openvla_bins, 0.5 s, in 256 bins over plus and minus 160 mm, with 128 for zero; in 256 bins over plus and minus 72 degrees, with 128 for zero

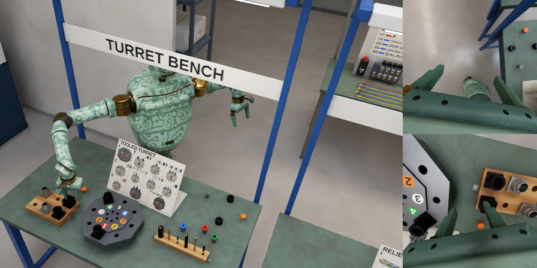R -633 310 1703, -7 77 64, -100 -6 -4, 58. L 233 -78 2010, 18 88 44, -67 44 -60, 110. Base. Camera 1511, 7 -78 -63

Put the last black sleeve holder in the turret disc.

69 154 129 126 142 140 134 128 128 128 128 128 128 255 128 128 128
